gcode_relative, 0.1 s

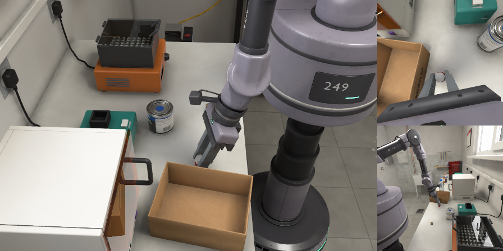R 321 -350 40, 8 -34 -94, -97 -22 0, 28. Camera 914 -352 725, -72 -3 -69, -5 100 0

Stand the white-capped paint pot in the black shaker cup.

G91 G1 X0.1 Y-0.2 Z9.8 A0.0 B0.0 C0.0 S0.0
